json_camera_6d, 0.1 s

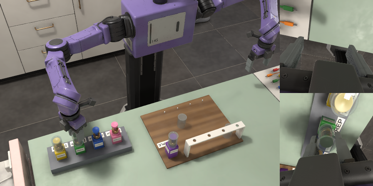R -243 161 1186, 0 69 73, -76 -47 45, 38. L 561 -132 1482, 0 68 73, -91 30 -28, 94. Base. Camera 1971, 0 -68 -73
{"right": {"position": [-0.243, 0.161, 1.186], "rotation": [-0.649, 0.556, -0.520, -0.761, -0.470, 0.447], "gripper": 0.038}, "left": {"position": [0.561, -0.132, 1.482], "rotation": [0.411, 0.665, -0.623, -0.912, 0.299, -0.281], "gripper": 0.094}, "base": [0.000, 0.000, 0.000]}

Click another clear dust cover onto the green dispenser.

{"right": {"position": [-0.243, 0.168, 1.194], "rotation": [-0.649, 0.555, -0.520, -0.761, -0.470, 0.448], "gripper": 0.028}, "left": {"position": [0.561, -0.132, 1.482], "rotation": [0.411, 0.665, -0.623, -0.912, 0.300, -0.281], "gripper": 0.094}, "base": [0.000, 0.000, -0.001]}
